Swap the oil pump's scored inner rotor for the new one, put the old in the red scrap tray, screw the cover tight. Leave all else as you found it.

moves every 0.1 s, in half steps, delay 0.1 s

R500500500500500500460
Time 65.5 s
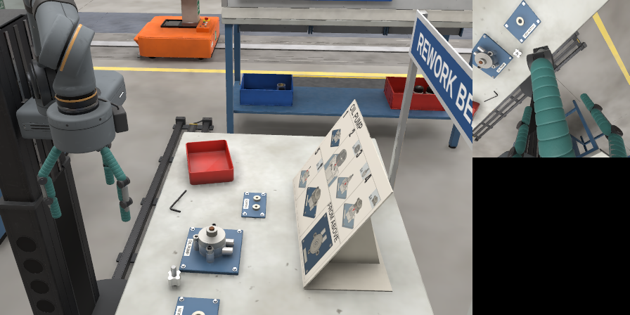C532 R437628426500600499491499400128e412534476

R504500515500496500460
R510500540500488500460
R517500568500482500460
R521502587500476500460
R523504601500472500460
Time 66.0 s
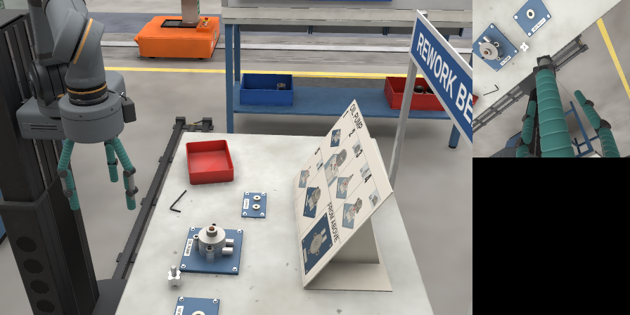C532 R440629437500600499502499400099e412532482

R524506609502470501460
R526510614502468501460
R528514615502468501460
R526516614504468502463
R527520612504468502500
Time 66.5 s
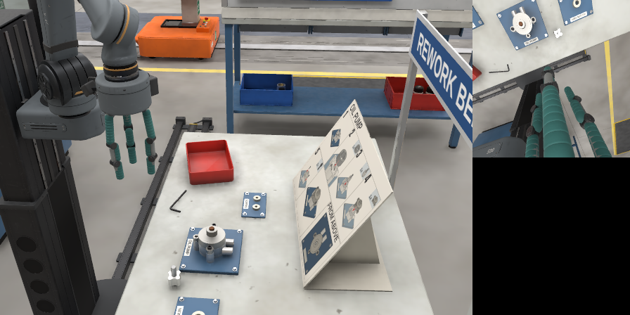C532 R447632467500600498531498405053e409528501

R526526609502468501500e497500525
R526532609502468501500e500500504
R525540607504468500500e517500492
R522546603504468500500e537502493
R522556599503468499500e558506499
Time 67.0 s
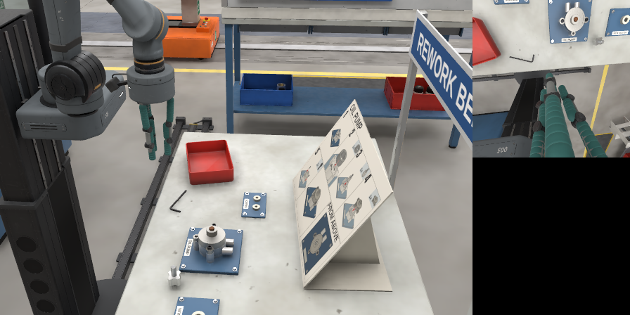C532 R454641498500600499559499419030e410528507

R522566594503468499500e579514511
R520576585504468500500e589526527
R519586573504468500500e589544537
R517596559505468498500
R508602544505470498500
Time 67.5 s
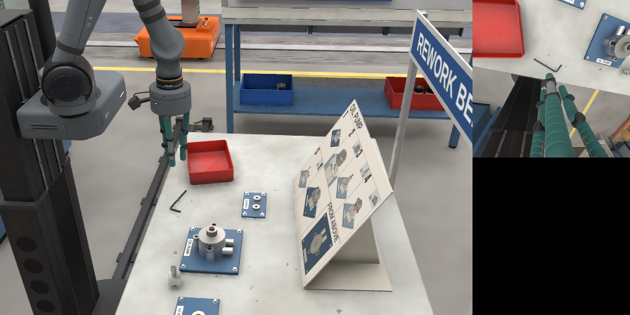C532 R459662521499600498581500441030e432534513

R507594528503474499500
R507578514503478499500
R502560505504484497500
R500548500501492498500
R501532498501498498500
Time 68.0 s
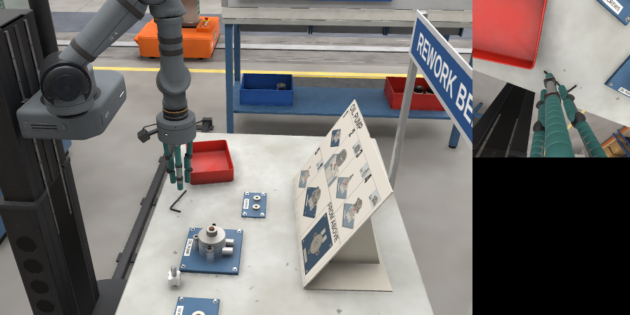C532 R460684526499600500591500459030e453550523

R503516499
R500506500
hold
hold
R501502498
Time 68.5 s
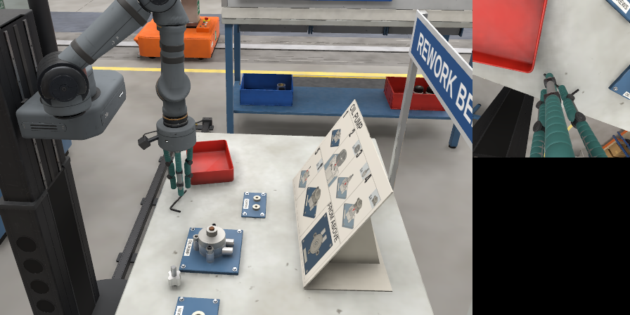C532 R461687526500600500592500460030e455555524

R504512500
R507522499500500500492
R506522501
R502518501
R500514500
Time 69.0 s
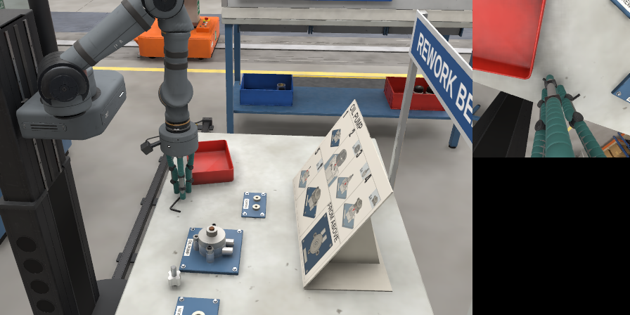C532 R462691526500600500592500460022e458558525

R500510500
hold
R500506500500500500478
hold
hold
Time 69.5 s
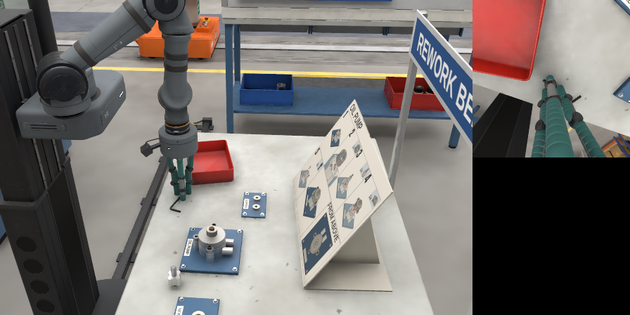C532 R462692526500600500592500460021e458560525

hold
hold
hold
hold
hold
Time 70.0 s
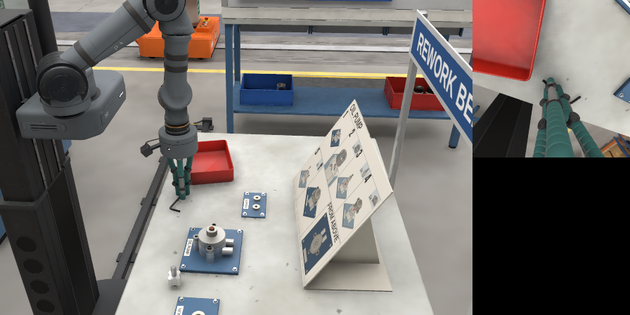C532 R462692526500600500592500460011e459560525

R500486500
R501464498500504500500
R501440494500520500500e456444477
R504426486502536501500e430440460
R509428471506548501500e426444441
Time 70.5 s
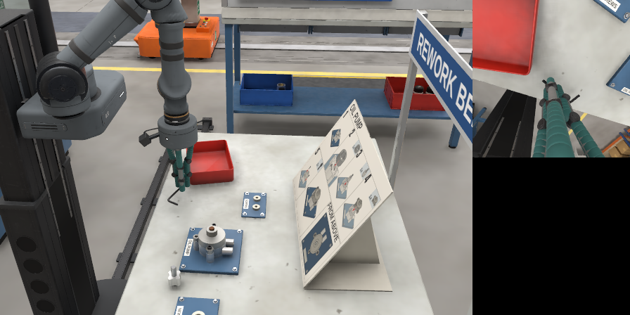C532 R462683525501600500587499451012e453553523

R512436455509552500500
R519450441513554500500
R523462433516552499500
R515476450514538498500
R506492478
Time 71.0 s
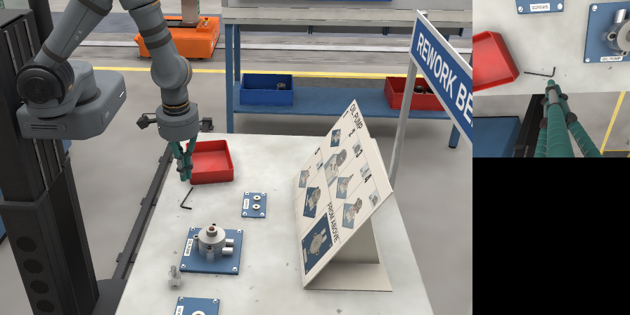C532 R466668511504599511554507416002e437543505

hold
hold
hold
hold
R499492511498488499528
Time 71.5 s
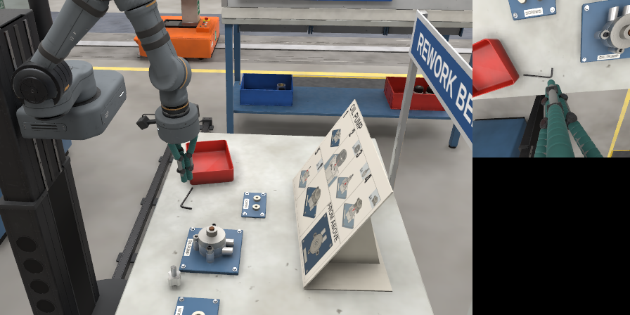C532 R467668510505599512552508415002e436543502

R500488529496474500500
R500498551492460498500
R501514567490450498500
R500536566489444499500
R498554556488444501500
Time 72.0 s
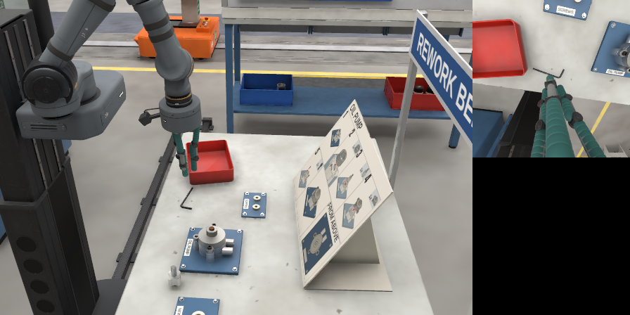C532 R467669522503600507577502437026e438542510

R500560538491448500500
R500558518493456501500
R500548504496472500500
R499536502498488499500
R498522499500496500500
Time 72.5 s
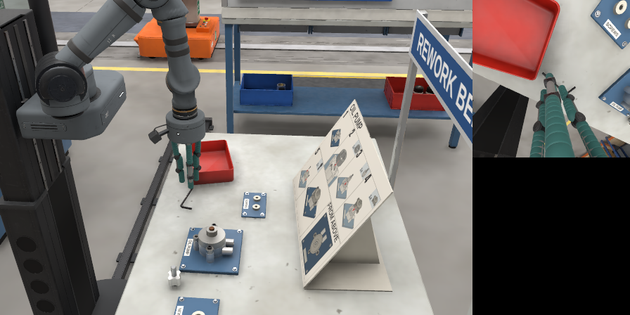C532 R467684529500600500596500471030e452552524

R500510500
R500504500
hold
hold
hold
R502514501
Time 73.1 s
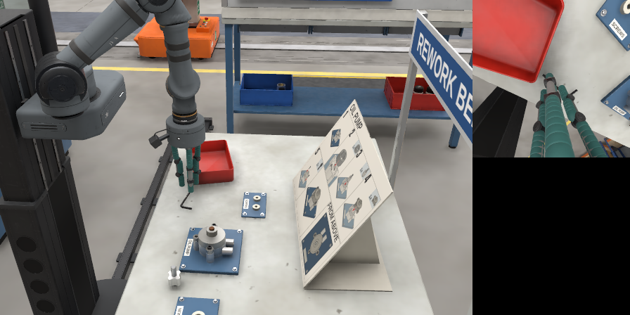C532 R466686529500600500596500472030e454555524

R502528501500500500492
R502528501
R500518500
R500512500
R500510500
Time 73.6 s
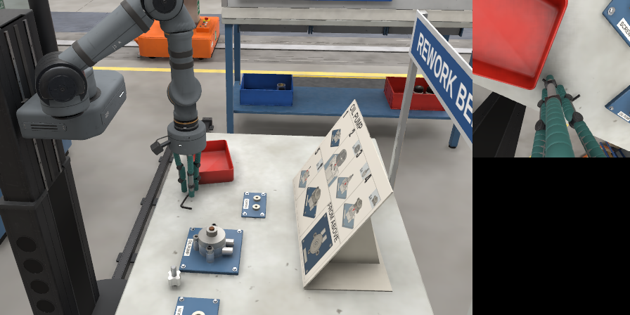C532 R467692529500600500596500472022e457560526

hold
hold
R500506500500500500490
R500506500500500500490
R500506500500500500490
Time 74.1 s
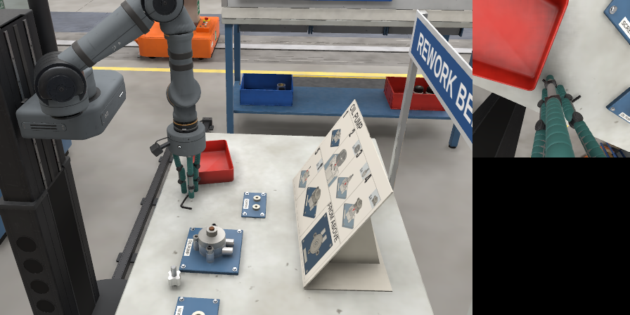C532 R467692529501600500596500472020e457560526

R502504501500500500481
hold
hold
hold
hold
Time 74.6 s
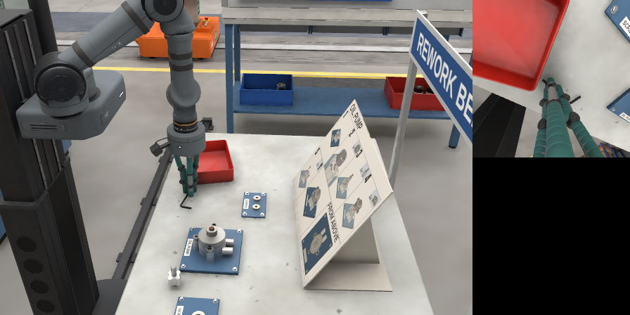C532 R467692529500600500596500472011e457561526

hold
hold
R501490498
R501474498500502500500
R501454498500512500500
R500440496502524501500e440456472
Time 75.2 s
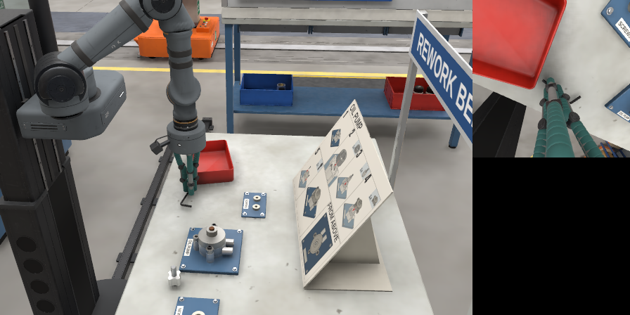C532 R467690529501600500596499471011e456558525

R504432482504538500500e433456455
R505432467506548501500e447454448
R511442452509552500500
R517456441512552499500
R517466435516552499500
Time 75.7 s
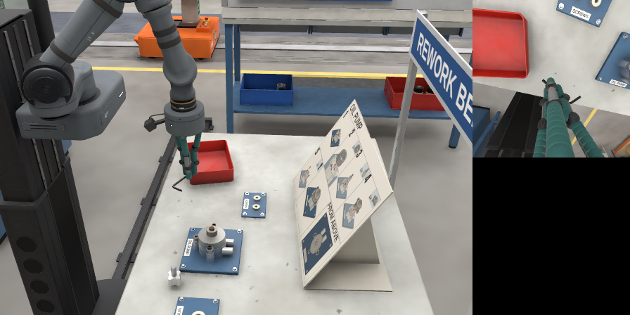C532 R468672522502600505579501438010e441546513

R516472433518552500500
R517480431521550499500
R519486432522548500500
R516490433525546499500
R516492433525546499500
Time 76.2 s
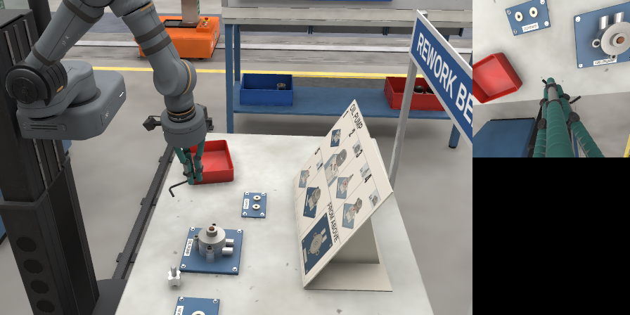C532 R473665504508597521541516410010e434545494

R516494433528546498500
R518498433529544498500
R519498436530544497500
R519498436531542495500
R517498435534542494500
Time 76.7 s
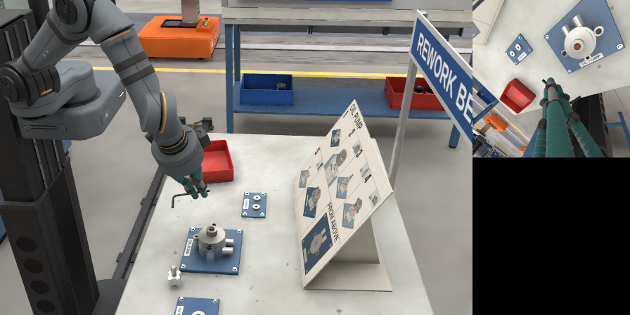C532 R478663485522589541501541409010e430553475

R517498435534542494500
R519498436535540492500
R518498438535538488500
R517498440535538486500
R517496440536536484500
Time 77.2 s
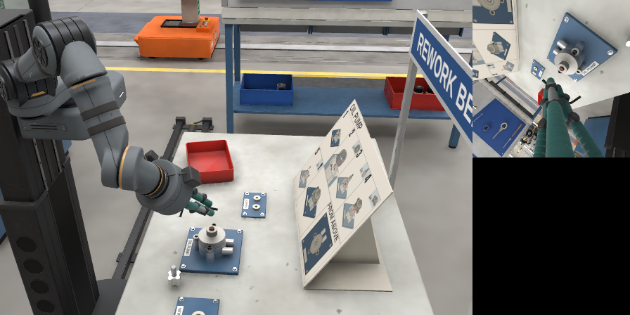C532 R483663467546570555474570433010e424566455

R519498441535534481500
R518500442535534477500
R517504446534534474500e476580453
R514510447533532472500e480590457
R515520454532528469500
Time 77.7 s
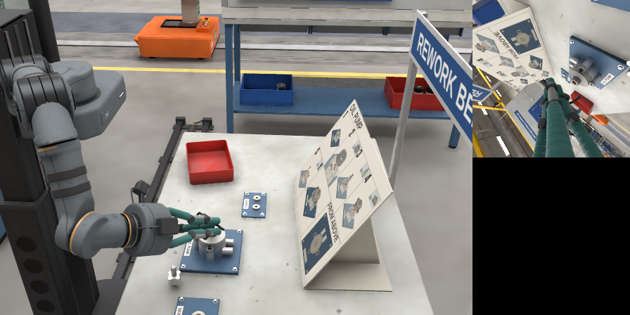C532 R487662451575538555474592471010e416587441

R513528464529526467500
R508532479523522471500
R502532492517516479500
R503524499507508490500
R501514503501502498500
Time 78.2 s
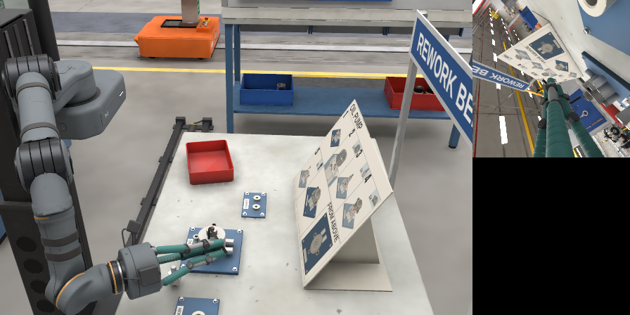C532 R489669442590503543498600499010e412617438

R501508503
R500504500
R500502500
R500502500
hold
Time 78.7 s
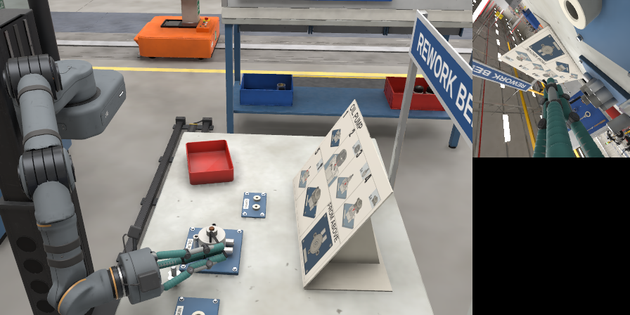C532 R490671442591502542499600499010e412619438

hold
hold
R498508499501500498500
R495514497502500496500
R496512498502500496500
hold
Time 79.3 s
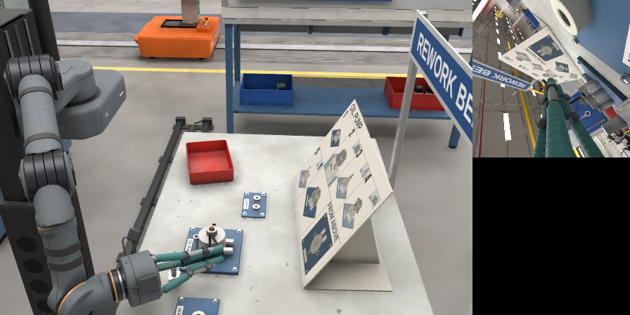C532 R489673442591500542500600500010e411623439

R500504500
R500504500
R500504500
R500504500
R500506500
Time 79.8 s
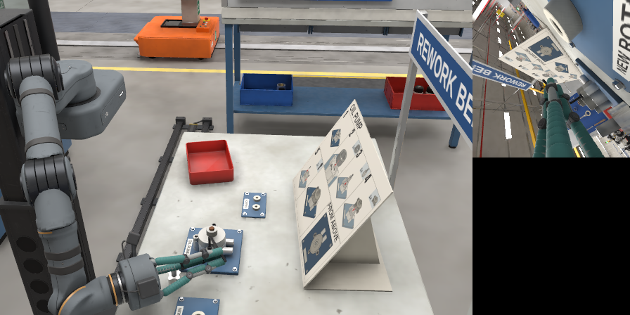C532 R489674442591499542501600500010e411625440

R502508501
hold
R499502502
hold
hold
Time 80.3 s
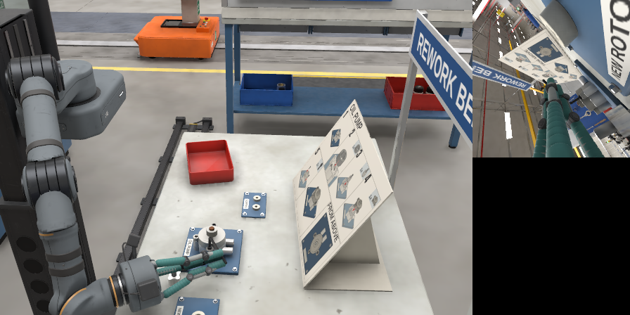C532 R489675442591499542501600500010e411626440

R499502502498498499513
hold
hold
hold
hold
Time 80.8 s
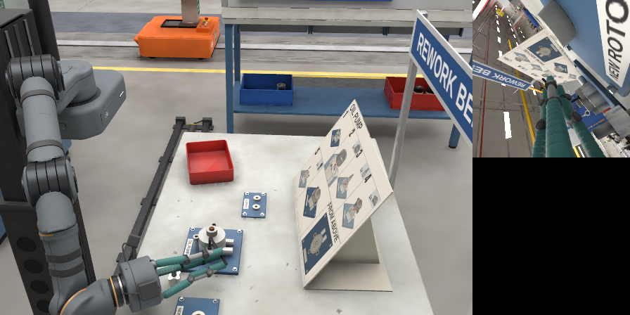C532 R489676442591499542501600500022e411627440

hold
R499500497
R490502489
R482504483498500504477
R487502485490500522500
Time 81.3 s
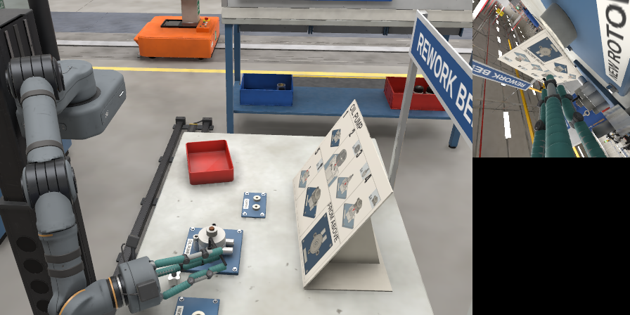C532 R488676441591499543501600499023e410628440

R495502496480496542500
R498502504474494550500
R496502503473494552500
R496502500473494553500
R496502500473492553500
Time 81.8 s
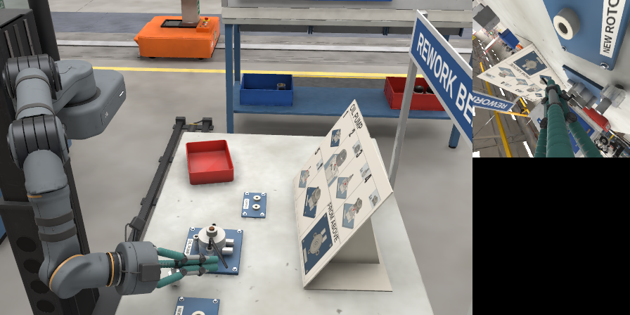C532 R486677439583538541467593482002e414598436

R496502503471492553500
R496502503471492553500
R496500503471492553500
R496500500471492553500
R496502500469492552500
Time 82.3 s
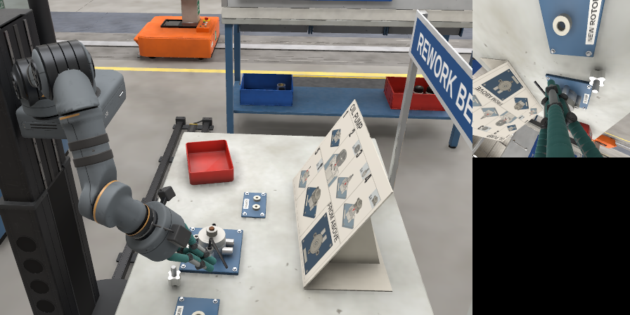C532 R485677440551581528431558458002e428569448

R496502503469492552500
R498502504469492552500
R501502503468490549500
R519500502474464532500
R539500507487434514500
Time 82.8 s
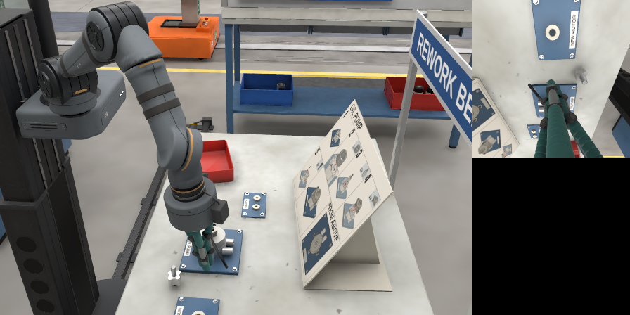C532 R483677440507600505419509442002e450560464

R548502520496410503500
R553502534500400500500
R559502559500434500500e531510537
R556502582500482500500
R530500596500506500500
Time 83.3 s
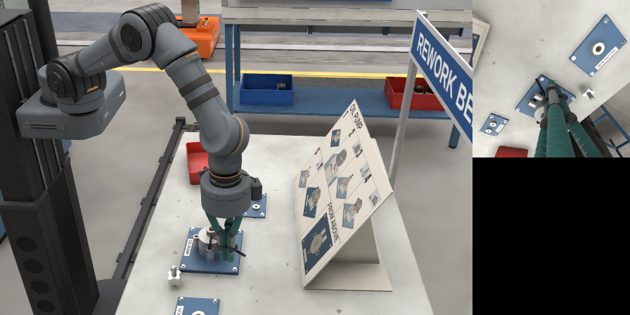C532 R497677448501600500477500403002e461563473

R498498603501512498500
R460498594501512498500
R428498577502510501500
R405500546502508501500
R395500512502508501500
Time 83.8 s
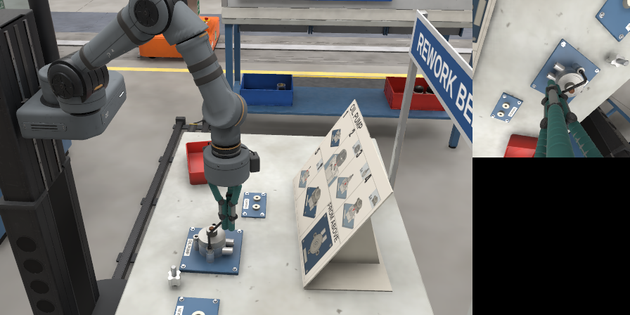C532 R493677474502600499469499405002e462554487

R399500475504510502500
R411500445503510504500
R439500418501510503500
R469502401502510501500
R507502397499510502500
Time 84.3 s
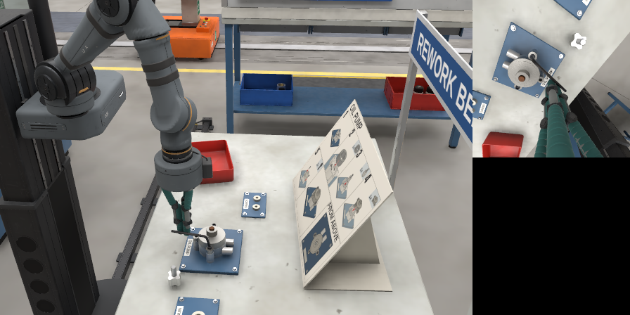C532 R469677465502600500461500408002e447549478

R541502404497510501500
R574502427497510501500
R597500455498510499500
R604500491496510498500
R603500525496510498500
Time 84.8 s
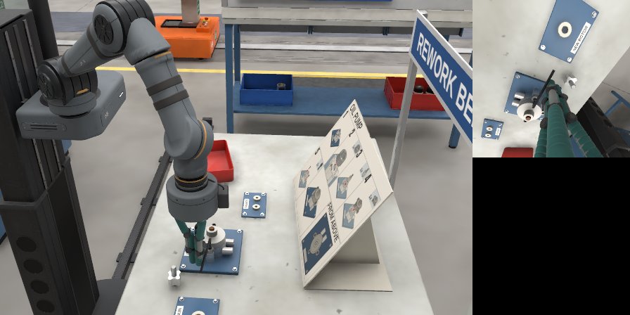C532 R481677443500600501452501412002e451559467

R587500559496510498500
R562500585498510499500e539498554
R526500601498510499500
R489498603498510499500
R454498593501510498500
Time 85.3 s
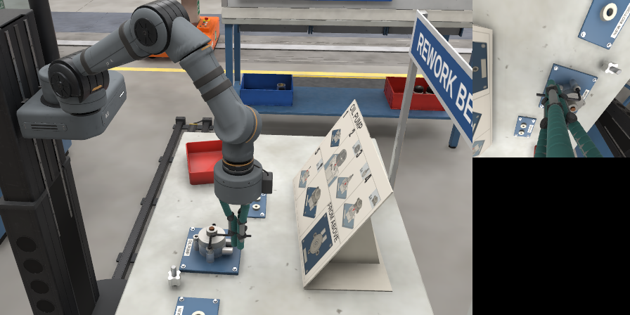C532 R501677460501600499444500417002e464561480

R426498573502510501500
R404498539504510502500
R394500505504508502500
R400500468504508502500
R416500438502510501500
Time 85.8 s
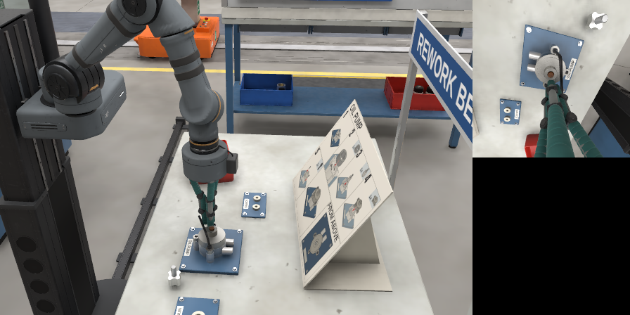C532 R480677476502600499437500423002e456550486

R445500414501510503500
R474502399501510503500
R515502399499510502500
R548502408498510499500
R579502431497510501500
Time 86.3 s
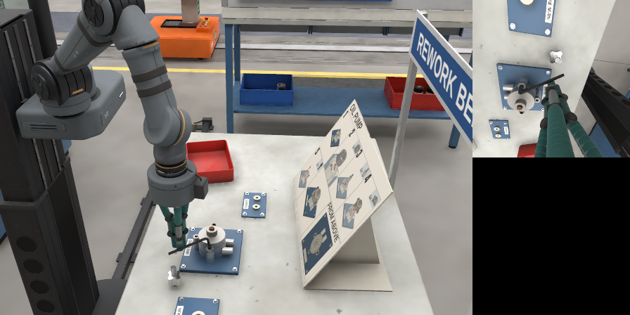C532 R469677453501600501430501429002e445553471

R598500460497510501500
R605500497496510500500
R601500530496510498500
R580500564496510498500
R557500585496510498500e538496556
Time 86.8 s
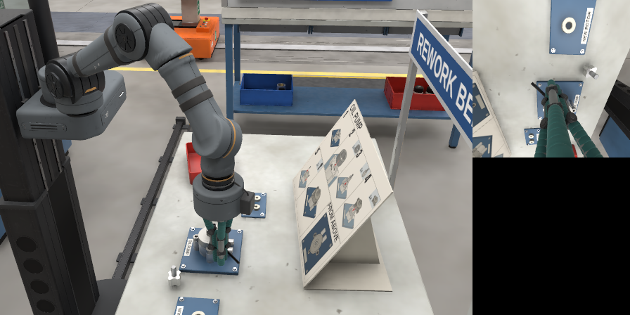C532 R493677446500600501423501436002e459563471

R531500561
R509498522501502498500
hold
hold
R488500545500504500500
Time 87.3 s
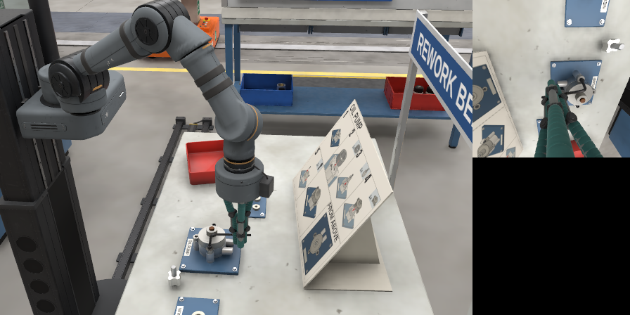C532 R502677458501600499420500440002e464562479

R472500588500508500500
R444498591500508500500
R417498567502510501500
R400500528502510501500
R394500494504510502500
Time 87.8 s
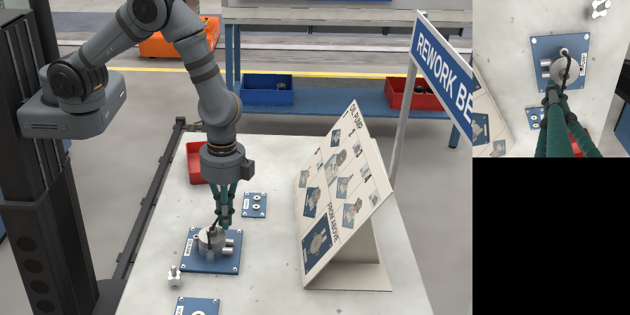C532 R490677475502600499416501446002e460553487

R395500459504510506500
R420498431503508504500
R452502409501510503500
R487502397499510502500
R525502401499510502500
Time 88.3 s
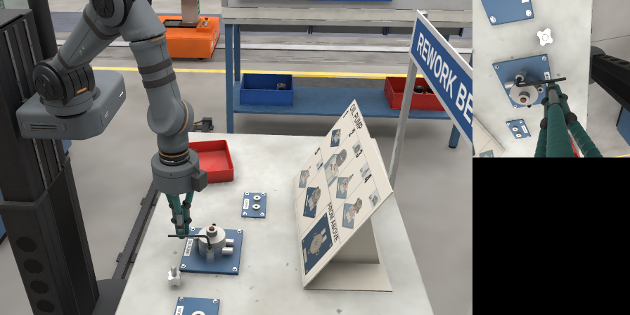C532 R468677462502600500412501453002e446550476

R557502412497510501500
R585502438497510501500
R600500470496510498500
R605500508496510498500
R598500542496510498500
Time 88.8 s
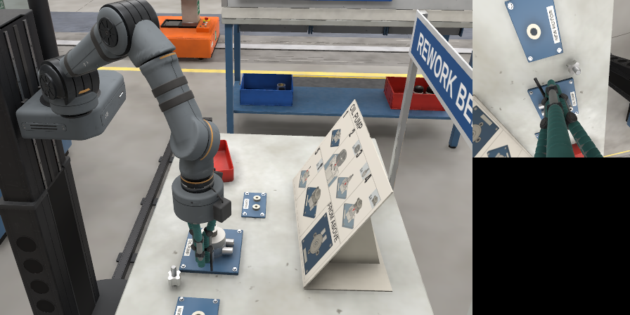C532 R484677443500600501407501462002e453560468

R574500573496510498500
R547500593498510499500e531490557
R509498604500510500500
R473498600501510498500
R439498582503510499500
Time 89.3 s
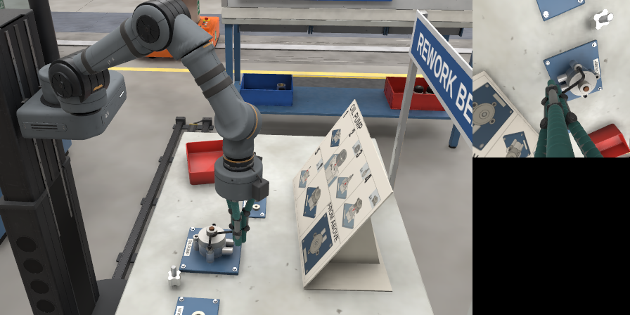C532 R500677463500600499404500471002e464560481

R413498558502510501500
R398500525502508501500
R396500491504508502500
R406500451503510504500
R427500426501510503500
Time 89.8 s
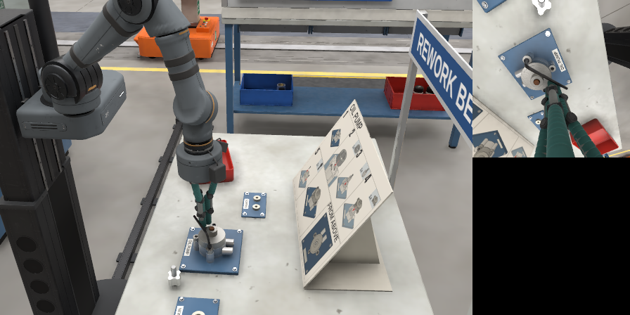C532 R478677475502600499402502480002e454550485

R458502407501510503500
R493502397499510502500
R531502402499510502500
R558500415497510501500
R562500443496508500500
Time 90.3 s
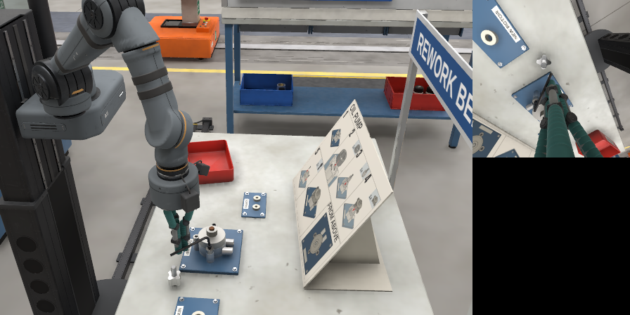C532 R470677450501600501401501490002e446554469

R550500473496506498500
R527496490
R505490498
R500480500
R501472503502498501530
